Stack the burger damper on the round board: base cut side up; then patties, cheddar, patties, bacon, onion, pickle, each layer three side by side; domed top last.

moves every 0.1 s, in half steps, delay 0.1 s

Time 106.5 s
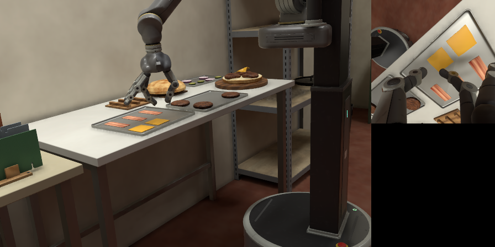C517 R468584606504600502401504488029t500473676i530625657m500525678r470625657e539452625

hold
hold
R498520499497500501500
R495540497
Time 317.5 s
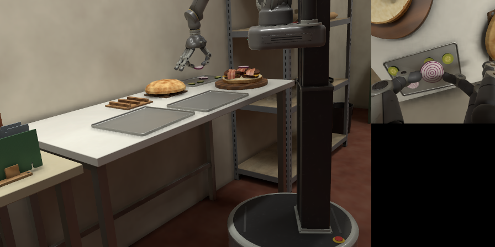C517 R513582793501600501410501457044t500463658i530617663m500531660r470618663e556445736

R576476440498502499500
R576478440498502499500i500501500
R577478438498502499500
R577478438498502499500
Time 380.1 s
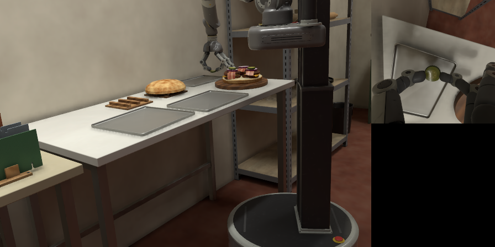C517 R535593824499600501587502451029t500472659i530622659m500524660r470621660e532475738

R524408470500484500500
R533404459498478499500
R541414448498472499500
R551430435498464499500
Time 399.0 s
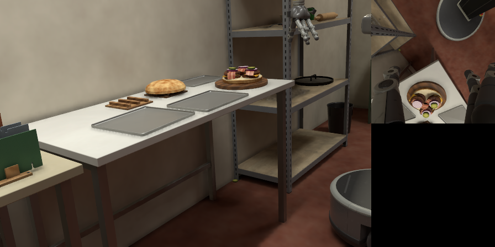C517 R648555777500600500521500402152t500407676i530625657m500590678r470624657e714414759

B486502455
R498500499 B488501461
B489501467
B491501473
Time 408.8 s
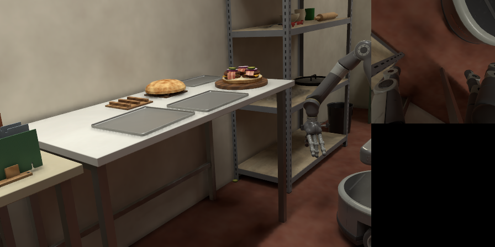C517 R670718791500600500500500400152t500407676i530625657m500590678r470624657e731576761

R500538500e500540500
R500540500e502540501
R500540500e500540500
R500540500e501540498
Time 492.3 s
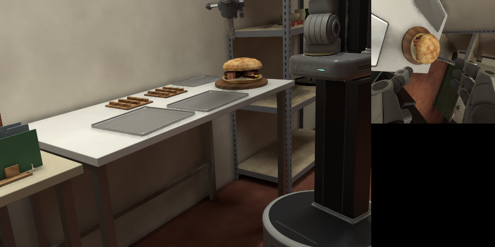C517 R554526715521568571520426565099t500438676i530560678m500560678r470560678e628438659

done
